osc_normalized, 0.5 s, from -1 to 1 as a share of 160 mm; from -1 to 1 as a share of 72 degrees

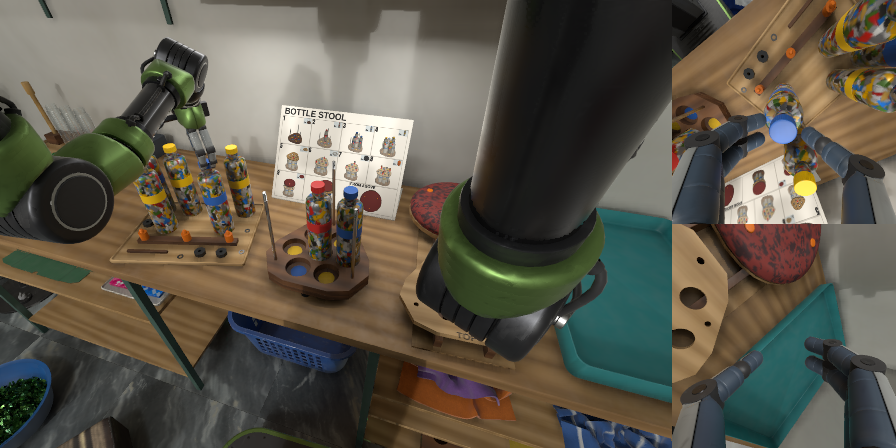R 530 -482 217, 52 -30 -80, 69 -40 60, 45, tips 0 -32 146, 12 30 147, -12 30 147. L 554 306 238, 0 -1 -100, 64 77 -1, 39, tips 0 28 145, 12 -27 146, -12 -28 146. Base. Camera -35 -180 604, 74 18 -64, 24 -97 0

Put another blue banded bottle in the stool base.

[0.000, 0.000, 0.000, 0.000, 0.000, 0.000, 0.27, 0.000, 0.000, 0.000, 0.000, 0.000, 0.000, 0.000, 0.000, 0.000, 0.000, -0.001, -0.012, 0.000, 0.000, 0.000, 0.66, 0.000, -0.031, 0.015, 0.000, 0.041, 0.010, 0.000, 0.052, 0.010, 0.000, 0.000, 0.000]
